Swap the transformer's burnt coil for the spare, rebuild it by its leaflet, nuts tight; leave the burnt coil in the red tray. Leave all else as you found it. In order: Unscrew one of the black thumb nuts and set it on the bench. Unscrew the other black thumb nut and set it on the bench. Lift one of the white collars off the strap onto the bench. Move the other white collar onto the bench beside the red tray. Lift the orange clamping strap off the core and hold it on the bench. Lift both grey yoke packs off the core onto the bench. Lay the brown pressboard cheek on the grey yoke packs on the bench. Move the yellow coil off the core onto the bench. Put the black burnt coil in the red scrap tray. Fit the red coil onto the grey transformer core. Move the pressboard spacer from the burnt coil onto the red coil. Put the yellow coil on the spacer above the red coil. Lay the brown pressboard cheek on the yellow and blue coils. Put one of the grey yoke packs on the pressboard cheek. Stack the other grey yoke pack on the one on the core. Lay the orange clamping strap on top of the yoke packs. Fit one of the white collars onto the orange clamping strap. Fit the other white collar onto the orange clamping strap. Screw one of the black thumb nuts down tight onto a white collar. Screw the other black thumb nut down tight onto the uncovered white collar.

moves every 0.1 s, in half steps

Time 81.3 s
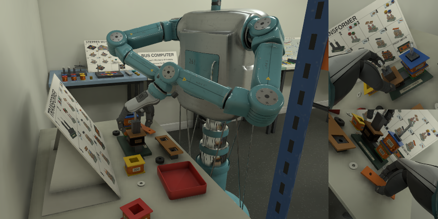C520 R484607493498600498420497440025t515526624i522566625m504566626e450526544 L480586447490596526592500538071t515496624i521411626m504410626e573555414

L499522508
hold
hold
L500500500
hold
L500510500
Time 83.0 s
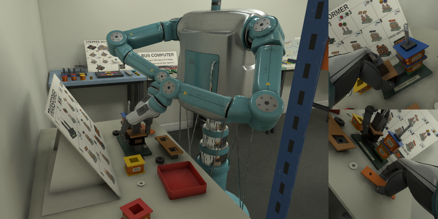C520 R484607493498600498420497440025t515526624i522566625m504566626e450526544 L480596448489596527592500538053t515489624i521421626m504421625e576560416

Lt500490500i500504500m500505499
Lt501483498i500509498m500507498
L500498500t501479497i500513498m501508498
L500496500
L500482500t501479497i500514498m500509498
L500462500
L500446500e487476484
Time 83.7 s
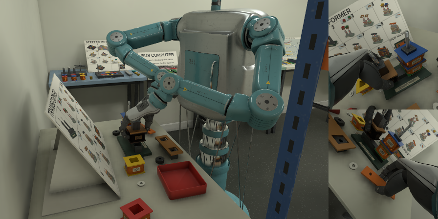C520 R484607493498600498420497440025t515526624i522566625m504566626e450526544 L480592448489596527592500538051t515488624i521422625m504422625e575559416

L500440500
L500440500
L500442500
L500442500
L500442500
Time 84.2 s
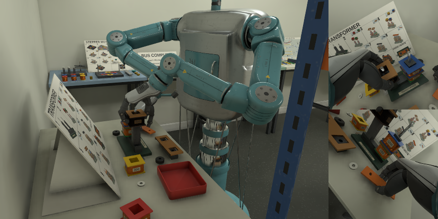C520 R484607493498600498420497440025t515526624i522566625m504566626e450526544 L480577448489596527592500538051t515488624i521422625m504422625e571553412

L500442500
L500442500
L500440500
L500440500
L510454488500496498500
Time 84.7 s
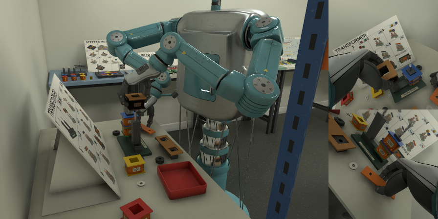C520 R484607493498600498420497440025t515526624i522566625m504566626e450526544 L480562448488596527592500538051t515488624i521422625m504422625e566547410

L529480465500486500500
L549508441500476500500
L563528427502470500500e587502476
L567540422502468500500e596500480
L565546423500468500500e597500488
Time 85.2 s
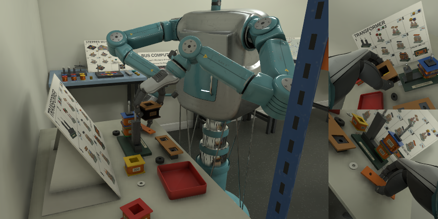C520 R484607493498600498420497440025t515526624i522566625m504566626e450526544 L494567431483595524581500559051t515488624i521422625m504422625e582546405

L565552425498468498500e594498495
L563556427500468498500e589494500
L560560430500468500500e582494503
L558564430500466500500e574492506
Rt503516496i499491498 L558566432500466500500e566490508
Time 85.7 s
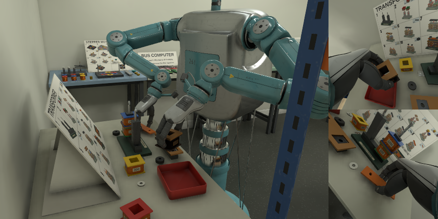C520 R484607493498600498420497440025t515526624i522566625m504566626e450526544 L509582412477596518560500580051t515488624i521422625m504422625e605545405

L556564434500468500500e558490511
L546562448498474498500e540496510
L525556470498484498500
L510540488t503479497i499513498
L502518498
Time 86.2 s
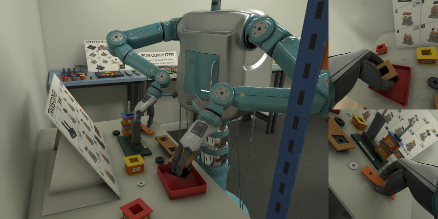C520 R484607493498600498420497440025t517526624i522566626m504566626e450526544 L517596403474596514547500588051t516488624i521422625m504422625e614545408

L502502502500500500500
Rt500515496i499490497 L500498502
hold
L500500500
L500510498500502500500
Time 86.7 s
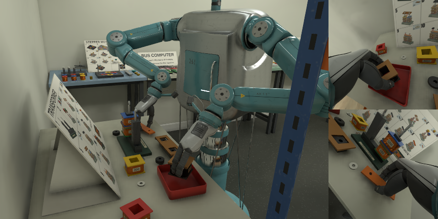C520 R484607493498600498420497440025t516526624i522566626m504566626e450526544 L517597403474596514547500588050t516488625i521422625m503422625e614545408

L499524496498506500500t500479497m501508499
L500534498
L500534500
L500526500
L500518500t500484498i500510499m500506499
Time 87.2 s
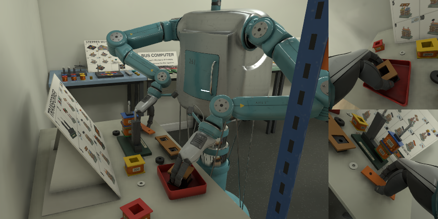C520 R484607493498600498420497440025t516526624i522566626m504566626e450526544 L517605402475596513549501587051t516488624i521422625m504422626e614548410

L500508500t500495500i500503500m500502500
Lt500501500i500499500m500499500
Lt500501500i500499500m500499500
Rt499515496 Lt500502500i500498500m500498500
Lt500502500i500498500m500498500
Lt500505500i500493500m500493500
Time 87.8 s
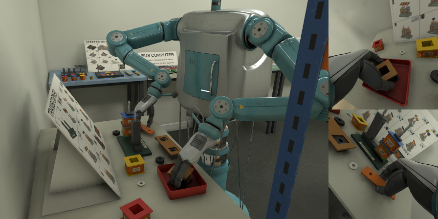C520 R484607493498600498420497440025t515526624i522566625m504566626e450526544 L517605403475596513549501587056t516491625i521420626m504420626e614548410

Li500493500m500492500
Lt500502500
Lm500498499
hold
hold
L500478500
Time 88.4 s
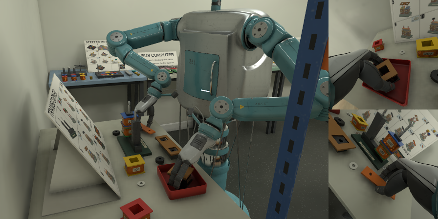C520 R484607493498600498420497440025t515526624i522566625m504566626e450526544 L517605403475596513549501587066t515494625i521413626m504413625e614548410

L500456500
L500442498
L495444495t500502500i500498500m500498500
L477460469502510500500
L454478441502518500500
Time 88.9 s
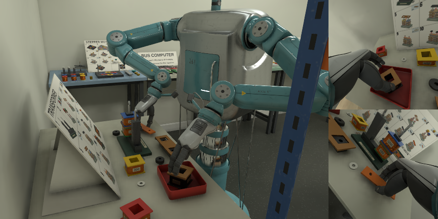C520 R484607493497600498420497440025t515526624i522566625m504566626e450526544 L515593400475596514551500586068t515495625i521411626m504411625e613544407

L438494419500524500500
L433502413500526500500
L431502410500528500500e427498485
L430502408500528502500e417496487
L430504408500526502500e406496493
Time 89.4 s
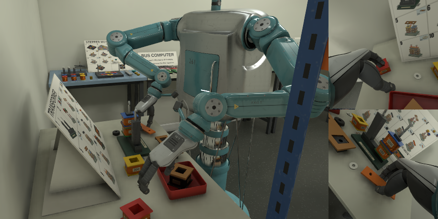C520 R484607493497600498420497440025t515526624i522566625m504566626e450526544 L498593378479596521570499572069t515495625i521411626m504411625e596543403

L436510417498524500500e397496500
L457520444498516500500
L480532475498508500500
L495528493
hold
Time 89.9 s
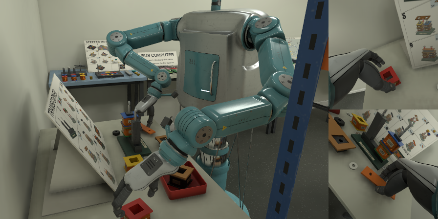C520 R484607493497600498420497440025t515526624i522566625m504566626e450526544 L489598366482596523578500562069t515495625i521411626m504411625e580544405

hold
L500500500
hold
L500510498
L500528498
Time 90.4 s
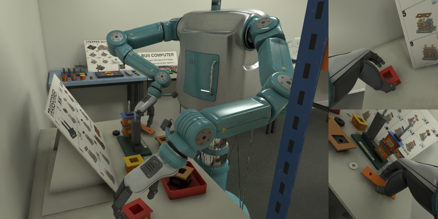C520 R484607493498600498420497440025t515526624i522566625m504566626e450526544 L489599366482596523578500562069t515495625i521411626m504411625e579544405

L500538500t500496500i500504500m500505500
L500536500
L500524500t500496500m500505500
L500514500t500496500i500504500m500505500
Lt499496500i500504500m500505500
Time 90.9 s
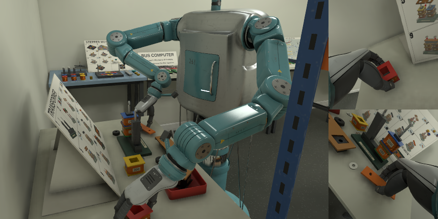C520 R484607493498600498420497440025t515526624i522566625m504566626e450526544 L489606366482596523578500562059t516491625i521416626m504418625e577547407

Lt499496500i500504500m500505500
Lt500496500i500504500m500505500
Lt500501500i500505500m501500500
Li500505500
Lt500499500i500501500m500501500
Lt500490499i500504499m500504499
Lt501482498i500508499m500506499
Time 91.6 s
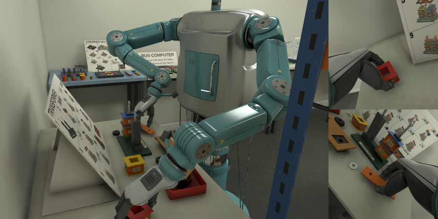C520 R484607493498600498420497440025t515526624i522566625m504566626e450526544 L489606366482596523578500562053t515489625i521421626m504421625e577547407

L500486500t501478497i500512498m500507499
L500460502
L497438519500502502500t502479497i500514498m500509498
L494430550500506500500
L491432572500508500500
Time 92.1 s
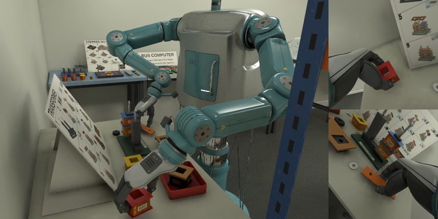C520 R484607493498600498420497440025t515526624i522566625m504566626e450526544 L488596370482596523579500561051t515487624i521422625m504421625e582544405

L491436584500508500500
L492438586502510500500
L490436589502510500500e511482490
L488436589502510500500
L490438589500510500500
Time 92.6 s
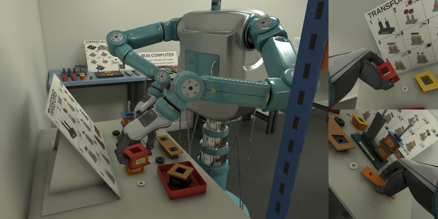C520 R484607493498600498420497440025t515526624i522566625m504566626e450526544 L486579393484596524584500555051t515488624i521422625m504422625e586541402

L490442589500510500500
Rt502515496 L489448593502510500500
L487454597502510500500
L488460599502510500500
L490464599500510500500
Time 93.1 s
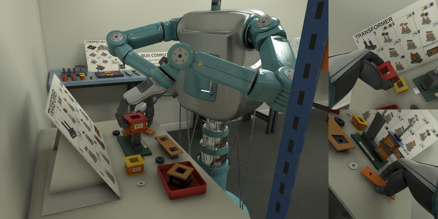C520 R484607493498600498420497440025t516526624i522566625m504566626e450526544 L483567417486596526588500547051t515488624i521422625m504422625e581540403

L488468601500510500500
L488470603500510500500
L488470603502510500500e446496515
L490482589502508500500
L492508566500506500500
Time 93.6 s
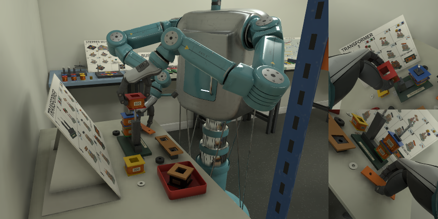C520 R484607493497600498420497440025t516526624i522566625m504566626e450526544 L480560443488596527592500540051t515488624i521422625m504422625e568540406

L496536539500504500500
L499554516
L501558504
L502552500
L500536498
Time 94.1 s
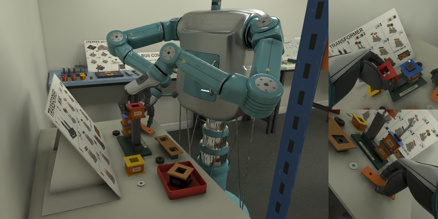C520 R484607493498600498420497440025t516526624i522566625m504566626e450526544 L480572448489596527592500538051t515488624i521422625m504422625e569547409

L500516498
hold
Rt500515496
hold
hold
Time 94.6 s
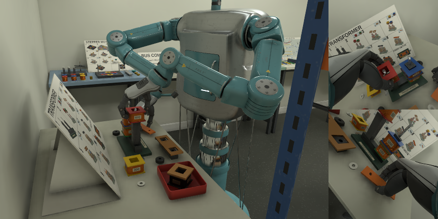C520 R484607493498600498420497440025t515526624i522566625m504566626e450526544 L480574448489596527592500538051t515488624i521422625m504422625e570548410

L500504500498500500500
L500508500
L500514500498500498500
L500520500
L500532500
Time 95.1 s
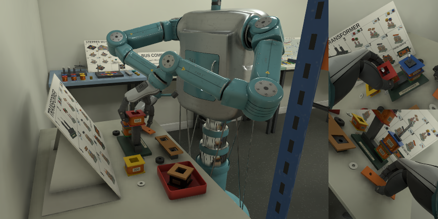C520 R484607493498600498420497440025t515526624i522566625m504566626e450526544 L480578448490596526592500538051t515488624i521422625m504422625e570549410

L500544500
L500550500
L502552500
L502550500e511516506
L500548500e509514507
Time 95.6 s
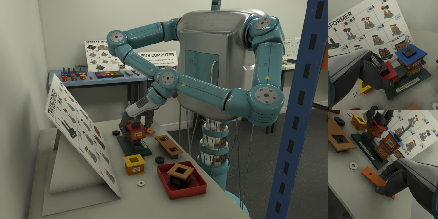C520 R484607493498600498420497440025t515526624i522566625m504566626e450526544 L480591448490596526592500538051t515488624i521422625m504422625e573554413

L500540500e507512507
L500528500t501484498i499510499m500506499e505508505
L500514502t500495500i500503500m500502500
Lt500501500i500499500m500499500
Lt500501500i500499500m500499500
Lt500501500i500498500m500498500
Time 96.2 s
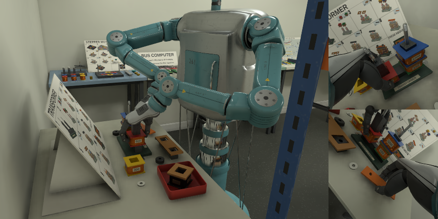C520 R484607493498600498420497440025t515526624i522566625m504566626e450526544 L480596448489596526592500538055t515490624i521420626m504420625e574556414

Lt500502500i500498500m500497500
Lt500505500i500493500m500494500
Lt500507500i500491500m500491500
Lt500505500m500493500
Lt500502500
hold
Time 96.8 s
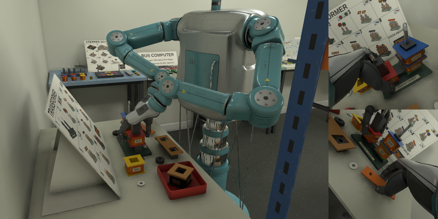C520 R484607493498600498420497440025t515526624i522566625m504566626e450526544 L480597448490596526592500538070t515496625i521411626m504411625e574556414

hold
L500480500
L500460500
L500448498
L503450495500498500500t500501500i500499500m500499500
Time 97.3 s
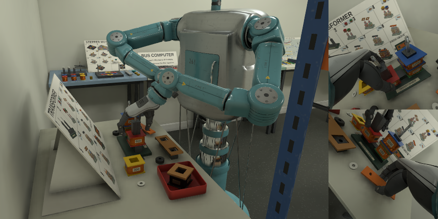C520 R484607493498600498420497440025t515526624i522566625m504566626e450526544 L480588448489596526592500538070t515496625i521411626m504411625e573554412

L521464476498488498500
L539484453493480495500
L553502437491472491500
L558510430491468491500e546486482
L560514430489468492500
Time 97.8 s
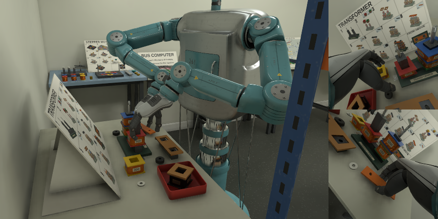C520 R484607493498600498420497440025t515526624i522566625m504566626e450526544 L491586434490598517582499558072t515497625i521410626m504410625e581551408

L560512430488468490500
L560512430488468490500
L559514428491468491500
L559514428489468492500
L559514428488468490500e537484490
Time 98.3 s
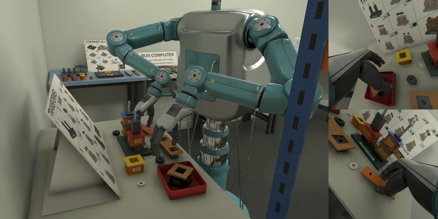C520 R484607493498600498420497440025t515526624i522566625m504566626e450526544 L507590415494600505562500579072t515497624i521410626m504410625e593548406

L558514430489468492500e533480491
L553516437491470491500e530486495
L536526458493480493500
L515534481
L503524495
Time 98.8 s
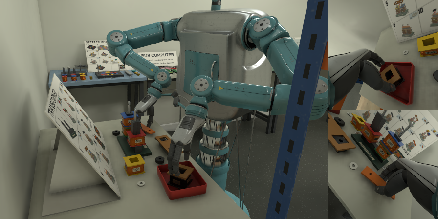C520 R484607493498600498420497440025t515526624i522566625m504566626e450526544 L517596403499600498547502588072t515497625i521410626m504410625e600546405

L500510500500500500500
hold
hold
L498508500500502500500
L498516500500504500500t500498500i500501500m500503500
L498518500t500495500i500504500m500505500
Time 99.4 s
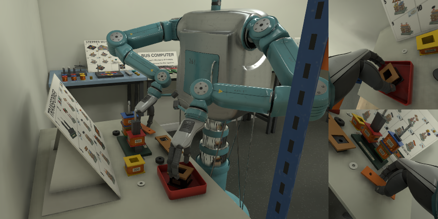C520 R484607493498600498420497440025t515526624i522566625m504566626e450526544 L517598403499600498548502588072t515497624i521410626m504410625e600547406

L500514500m500505500
L500510500t500496500i500504500m500505500
Lt500496500i500504500m500505500
Lt500496500i500504500m500505500
Lt500496500i500504500m500505500
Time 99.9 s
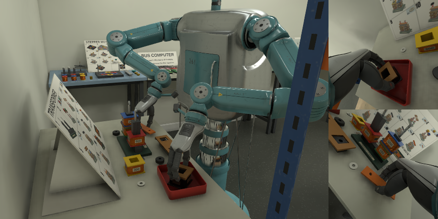C520 R484607493498600498420497440025t515526624i522566625m504566626e450526544 L516600403499600498548502588058t515490625i521417626m504418626e600547406

Lt500496500i500505500m500505500
Lt500501500m500500499
Li500505500m500499500
L500494502t500496500i500501500m500502500
L500474502t500491500i500503500m500504500
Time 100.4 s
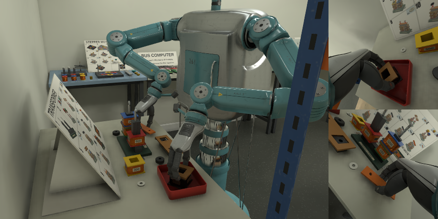C520 R484607493498600498420497440025t515526624i522566625m504566626e450526544 L516600403499600498548502588056t515491625i521420626m504419625e600547406

L497452505500502500500t501487499i500505499m500505499
L481438521500510500500
L464432542500520500500i500507499m500505499
L455432558500528500500t500489499
L451434563500530500500e442490493
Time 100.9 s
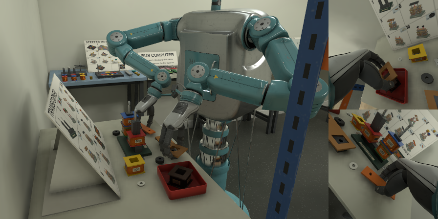C520 R484607493498600498420497440025t515526624i522566625m504566626e450526544 L510585411499600498559502581054t516489624i521420625m504420625e594545404

L449438563500530500500
L446440565500530500500
L446446567502530500500
L444452570502530500500
L441460572500530500500
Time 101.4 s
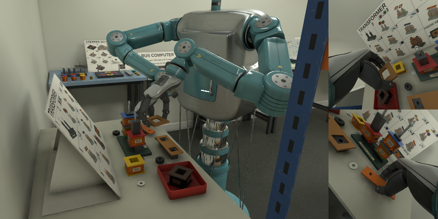C520 R484607493497600498420497440025t515526624i522566625m504566626e450526544 L496570428498600499578502562053t515489624i521420625m504420625e575543405

L439468575500530500500e420488521
L437474577500530500500
L441478574500528500500
L455502558500522500500
L472530537500514502500
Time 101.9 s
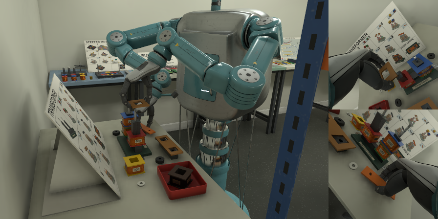C520 R484607493498600498420497440025t515526624i522566625m504566626e450526544 L481564447499600499591502541053t515489624i521420625m504420625e557542412

L488552516
L497560505
L500556498
L500544498
L500526500
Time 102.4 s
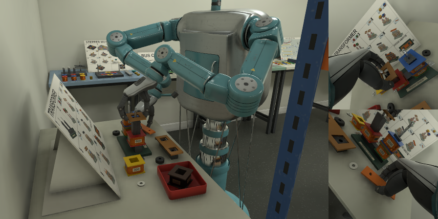C520 R484607493498600498420497440025t515526624i522566625m504566626e450526544 L480578449498600499592502538053t515489624i521420625m504420625e559548414

hold
hold
hold
L500500500497504496500
L500502500493504495500
L498506500493504497500
